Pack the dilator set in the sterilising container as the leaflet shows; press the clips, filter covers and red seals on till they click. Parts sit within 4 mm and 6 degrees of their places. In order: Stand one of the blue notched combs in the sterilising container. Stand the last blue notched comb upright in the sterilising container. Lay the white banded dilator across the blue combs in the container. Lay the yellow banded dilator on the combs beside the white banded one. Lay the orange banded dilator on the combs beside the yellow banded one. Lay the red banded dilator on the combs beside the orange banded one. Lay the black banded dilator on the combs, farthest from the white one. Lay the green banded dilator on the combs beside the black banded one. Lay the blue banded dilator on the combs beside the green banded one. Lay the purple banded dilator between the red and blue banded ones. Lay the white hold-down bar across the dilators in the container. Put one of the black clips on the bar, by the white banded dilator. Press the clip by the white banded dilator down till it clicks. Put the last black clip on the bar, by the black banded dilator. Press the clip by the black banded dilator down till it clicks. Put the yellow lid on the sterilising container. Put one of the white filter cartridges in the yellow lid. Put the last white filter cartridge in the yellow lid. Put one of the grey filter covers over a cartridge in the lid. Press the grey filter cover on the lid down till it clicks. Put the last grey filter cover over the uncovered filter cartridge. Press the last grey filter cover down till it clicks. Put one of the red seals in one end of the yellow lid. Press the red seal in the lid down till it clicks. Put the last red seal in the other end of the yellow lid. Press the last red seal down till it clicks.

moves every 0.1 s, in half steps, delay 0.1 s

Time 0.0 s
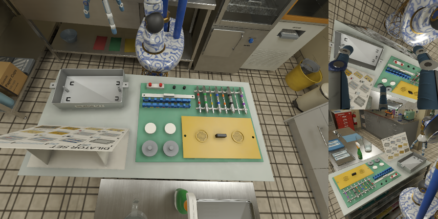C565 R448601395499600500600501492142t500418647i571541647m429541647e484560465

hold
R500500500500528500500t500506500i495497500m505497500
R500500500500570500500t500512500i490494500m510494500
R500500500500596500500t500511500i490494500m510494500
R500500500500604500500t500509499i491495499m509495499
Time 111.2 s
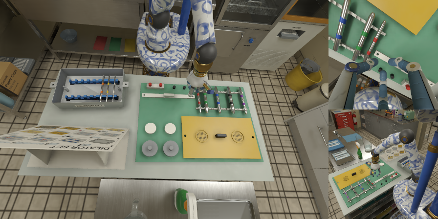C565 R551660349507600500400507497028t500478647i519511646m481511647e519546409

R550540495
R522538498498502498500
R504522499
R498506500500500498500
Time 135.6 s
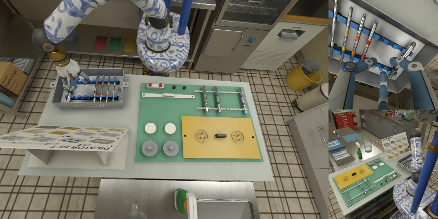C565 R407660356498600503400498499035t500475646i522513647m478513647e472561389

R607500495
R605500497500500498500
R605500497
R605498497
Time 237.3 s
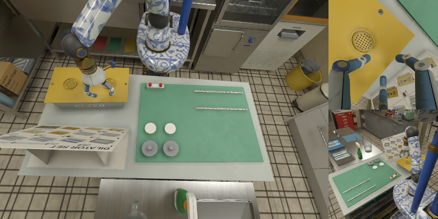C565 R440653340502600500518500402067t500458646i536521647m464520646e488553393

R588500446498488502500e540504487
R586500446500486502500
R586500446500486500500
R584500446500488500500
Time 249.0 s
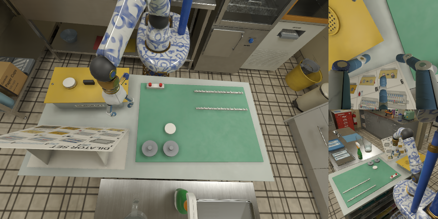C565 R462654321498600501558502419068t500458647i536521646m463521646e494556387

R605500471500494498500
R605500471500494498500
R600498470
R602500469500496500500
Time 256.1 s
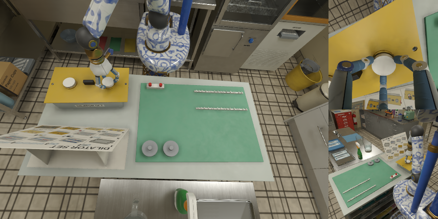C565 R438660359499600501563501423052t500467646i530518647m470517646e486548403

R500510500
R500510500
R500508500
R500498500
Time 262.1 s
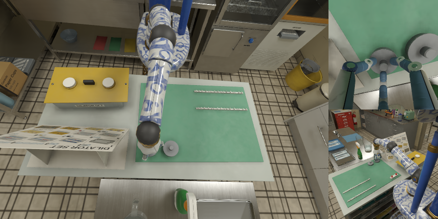C565 R495674279499600499566500425033t500475647i522513647m479512646e504593359

Rt500505500i496497500m504498500
Rt500505500i495498500m504498500
Rt500505500i495498500m504497500
Rt500505500i495498500m504497500
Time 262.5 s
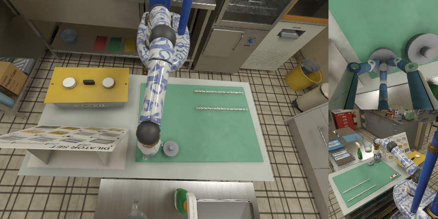C565 R495674279499600499566500425022t500482647i517510647m484510647e504593359

Rt500500499i500499500m504497500
Rt500504498i496497498m503498498
Rt500510495i488493493m510494494
Rt500513494i485492491m513493492
Ri486492492
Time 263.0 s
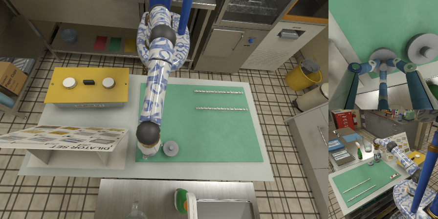C565 R495674279499600499566500425018t500484646i515509647m486508646e504593359

Rt500511495
hold
hold
R500478500
R498454502
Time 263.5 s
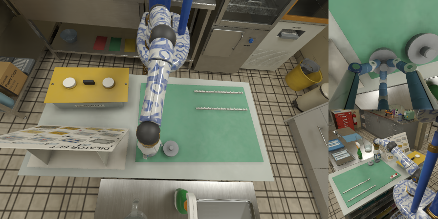C565 R495673279499600499566500425016t500484646i515509646m486508646e504593359

R495430507
R493414516
R485412531
R476418549
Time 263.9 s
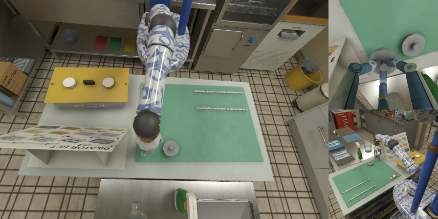C565 R494657282499600499566500425016t500484646i515509646m486508646e504586362

R467438567t500512495i485490492m514492492
R460460582t500513494i483489491m516491491
R453480588502502502500t500515493i481488489m518490489
R447494587
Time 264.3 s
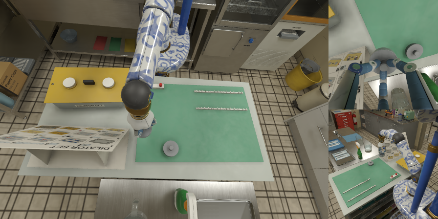C565 R486645298499600499565499424016t500484646i515509646m486508646e502567375

R440500582
R430500576
R423500567
R420500561
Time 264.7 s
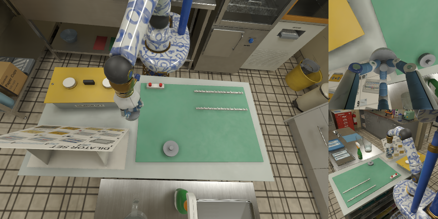C565 R471645315499600499565500424016t500485646i515509646m486508646e498556387

R415500558502502500500
R413500556t500513494i483490490m516491491e476492514
R410498553t500510495i487492492m512493493
R409498547
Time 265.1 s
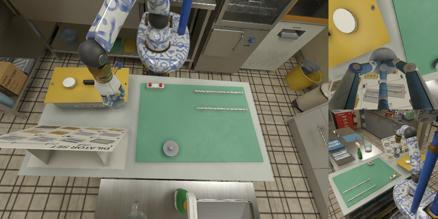C565 R452645328500600500564500424016t500485646i515509646m486508646e492552393

R409500545i487492493
R406500543
R406500543500502502500
R406500543
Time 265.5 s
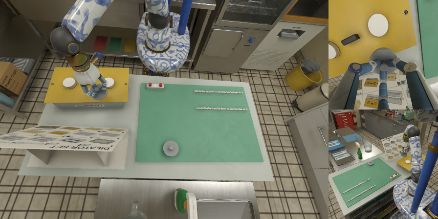C565 R431645338500600500564500423016t500484646i515509646m486508646e484553394

R406500541
R406500541
R406502541
R408506541500502502500
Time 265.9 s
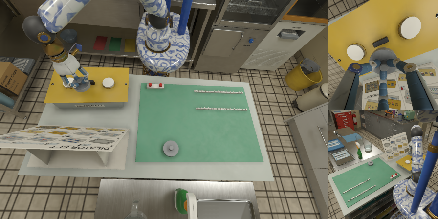C565 R410645348499600501564501423016t500484646i515509646m486508646e474556394

R413514538t500511495i486491492m513493493
R425522534
R453530521t500513494i484490491m515492491
R479534510t500514493i482489489m517491490
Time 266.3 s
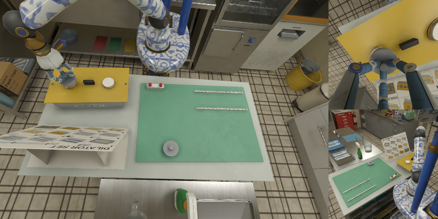C565 R393649356499600501563501423016t500484646i515509646m486508646e462563394

R492522503t500512494i484490491m515492492
Rt500510496i486492493m512493494
hold
R502498500t500510495m512493493
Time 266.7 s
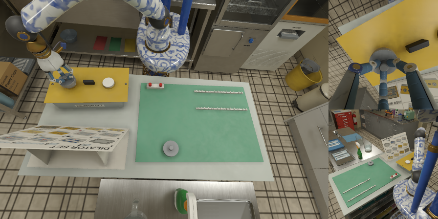C565 R391653357499600501563502423016t500484647i515509646m486508646e460565393

hold
hold
hold
R500502500
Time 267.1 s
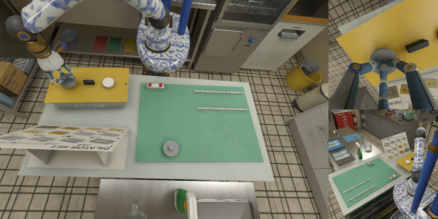C565 R391653357499600501563502423016t500484646i515509646m486508646e460565393

R500506500502500500500
R502510500
R502512500502500500500
R500510500
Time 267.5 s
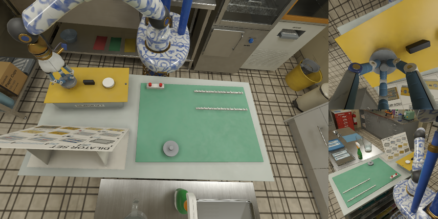C565 R391655357499600502563502423016t500484646i515509646m486508646e460565392

R500508500
R500508500
R500508500
R500508500
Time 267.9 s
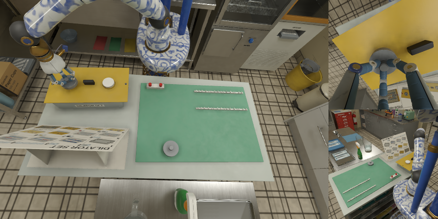C565 R391657357499600503563503423016t500484646i515509646m486508646e459566392

R502508500
R502508500
R500498500t500512494i485490491m515492492
hold
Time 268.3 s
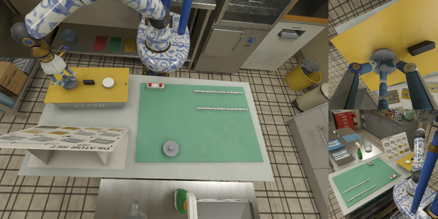C565 R391658357499600502563503423016t500484646i514509646m486508646e459567392

hold
hold
R500500500
hold
Rt500515493i481489489m518490490
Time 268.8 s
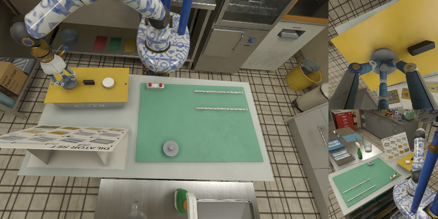C565 R391658357499600502563503423016t500485646i515508646m486508646e459567392

R500504500t500516492i480488488m519489489
R500508500i480488487m519489488
R500510500t500517491i478487486m521489487
R500514500t500519490i476486484m523487485
R500518500502500500500t500521488i473485481m526486482
R500522500t500522487i472484480m527485481
R500526500
R500526500
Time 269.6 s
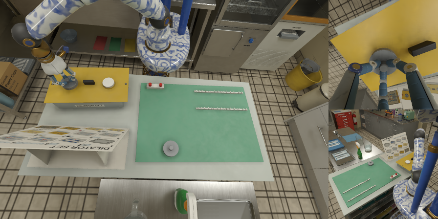C565 R391658357498600503563503423015t500485646i514508645m487508645e459567391

hold
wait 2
R500512500
R500502500t500517491i479487487m521488487
R502500500t500506497i492495496m508496496
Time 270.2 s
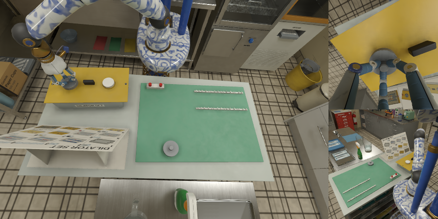C565 R391658357499600503563503423015t500485646i514508645m487508645e459567391

R502500500t500499500i500500499m500501500
R500500500t500499500i501501500m499501500
Rt500499500i501501500m499501500
Rt500498500i501501500m499501500
Rt500495500i504502500m496502500
Rt500494500i504502500m495503500
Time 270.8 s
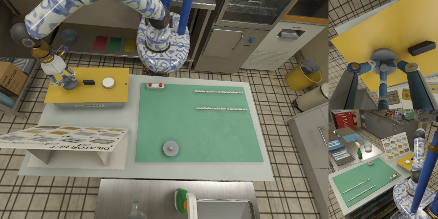C565 R391658357499600503563503423021t500482646i516510646m484509646e459567391

Rm494503500
Rm495503501
Rm496502501
hold
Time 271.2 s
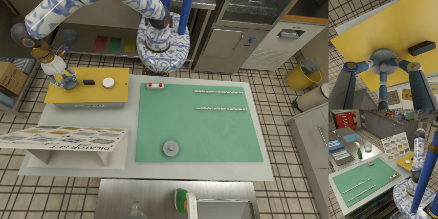C565 R391658357499600503563503423031t500476646i520512646m479512646e459567391

Rm497502501
Rm497502502
hold
R502498500m498501502
R506482497
R513466494t500498501i502501501m497502501
R544468482t500498500m500500499
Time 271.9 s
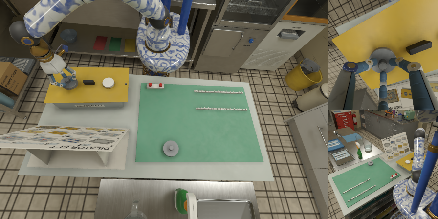C565 R392655356499600503563503423033t500476646i520512646m476513648e460566392

R576480468t500498500
R593490461m502499499
R596496458
R596498458
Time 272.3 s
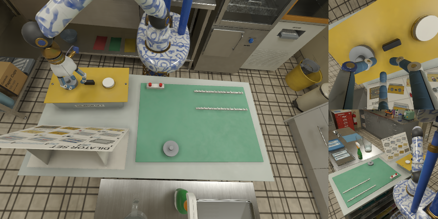C565 R409651349498600503563503423036t500474646i522513647m477513647e469560393

R598500458500498500500
R598500458
R598498458
R596500456500500498500
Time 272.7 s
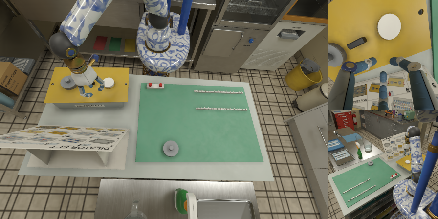C565 R431651340498600502564503423035t500474646i522513647m477513647e481555393

R595500454e543496490
R595500450500498498500
R592500449
R590500449
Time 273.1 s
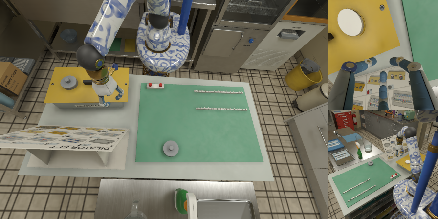C565 R452651329498600502564503424035t500474646i522513647m477513647e490554391

R590500447
R591500443498500498500
R587500442
R585500442498498498500
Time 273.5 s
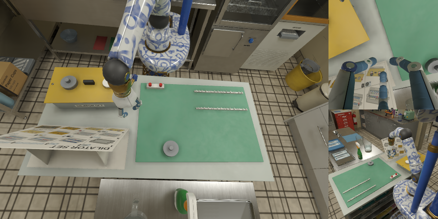C565 R472651316498600501564502423035t500474646i522513647m477513647e497556387

R585500440
R584500436
R584500434
R582502435498498500500
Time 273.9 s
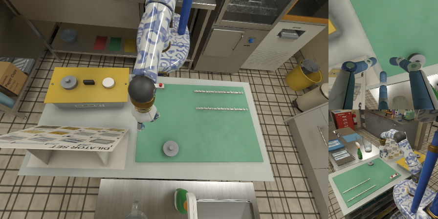C565 R492651302499600501565502424035t500474646i522513647m477513647e504562379

R582504435
R582510435
R578520437
R567536445
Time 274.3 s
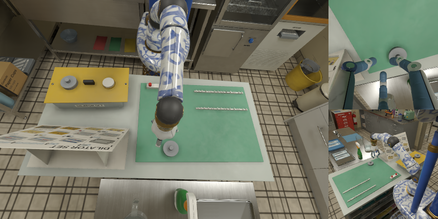C565 R510653288498600501566502425035t500474646i522513647m477513647e510575369

R555550456
R532550474
R512544490
R502524498
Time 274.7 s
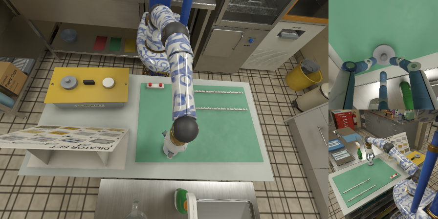C565 R520663280498600501566502424035t500474646i522513647m477513647e515591361

hold
R500500500
hold
hold
hold
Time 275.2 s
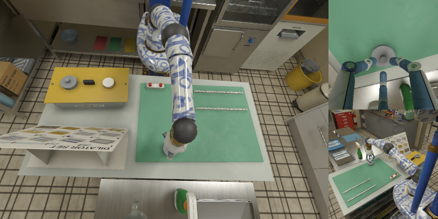C565 R520665280498600500566501425035t500474646i522513647m477513647e515592360

hold
R500518500
R500536500498500498500
R500540500
R498534500
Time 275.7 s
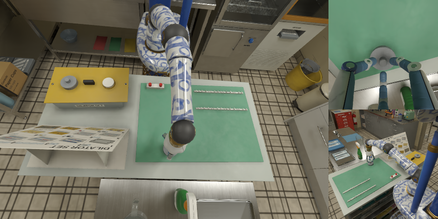C565 R520670279499600499566500425035t500474646i522513647m478513647e515592360

R498520498
hold
R500500500
Rt500502500i497498500m503499500
Rt500505500i495497500m504497500
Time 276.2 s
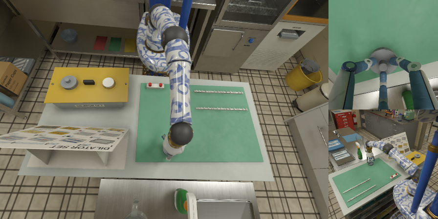C565 R520674279499600499566500425035t500474646i522512647m478513647e515594359

Rm504497500
Rt500505500i495497500m504497500
Rt500505500i495497500m505498500
Rt500505500i495497500m505498500
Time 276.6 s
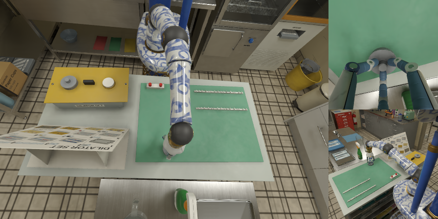C565 R520674279499600499566500425024t500480646i517510647m482510647e515594359

Rt500500501i495497500m505498500
Rt500499500m502498500
Rt500507497i492496496m507496496
Rt500513494i485492491m514492492
Rt500517492i481489487m519489488
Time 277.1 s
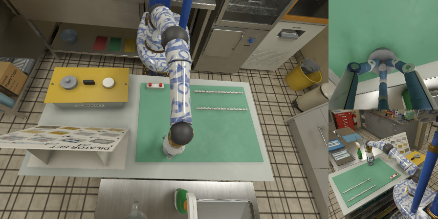C565 R520674279499600499566500425017t500482647i513507647m486508647e515594359

hold
hold
R500478500
R498454502
R492432510
